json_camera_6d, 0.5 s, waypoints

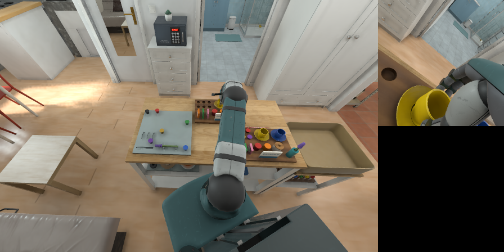R 255 -203 1128, 3 59 81, 18 -80 58, 48, tips 15 15 124, 21 78 125, 4 78 126. Base. Head -24 53. Camera 1644, 0 -61 -80
{"arm": {"position": [0.255, -0.203, 1.128], "rotation": [-0.983, -0.129, 0.129, 0.180, -0.798, 0.575], "gripper": 0.048, "thumb": [0.015, 0.015, 0.124], "index": [0.021, 0.078, 0.125], "middle": [0.004, 0.078, 0.126]}, "base": [0.000, 0.000, 0.000], "head": [-0.416, 0.920]}

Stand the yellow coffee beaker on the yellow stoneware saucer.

{"arm": {"position": [0.255, -0.202, 1.128], "rotation": [-0.983, -0.129, 0.129, 0.180, -0.798, 0.575], "gripper": 0.058, "thumb": [0.015, 0.010, 0.124], "index": [0.021, 0.082, 0.126], "middle": [0.004, 0.084, 0.126]}, "base": [0.000, 0.000, 0.000], "head": [-0.416, 0.920]}
